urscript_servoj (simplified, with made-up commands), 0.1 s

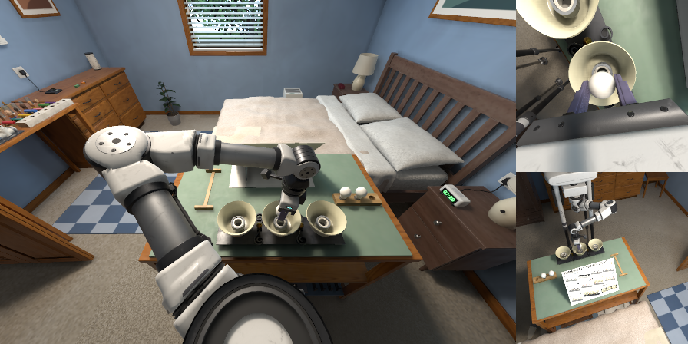R joints -49 108 91 135 80 84 -161, 567 -82 163, 3 12 -99, 97 -23 0, 44. Torso joints 666. Base. Head 0 45. Camera 251 0 661, 71 0 -71, 0 -100 0
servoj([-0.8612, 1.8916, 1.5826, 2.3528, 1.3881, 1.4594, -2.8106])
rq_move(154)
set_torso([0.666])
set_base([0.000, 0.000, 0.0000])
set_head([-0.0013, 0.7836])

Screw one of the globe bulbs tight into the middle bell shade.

servoj([-0.8579, 1.8899, 1.5871, 2.3559, 1.3924, 1.4565, -2.8151])
rq_move(168)
set_base([0.000, 0.000, 0.0003])
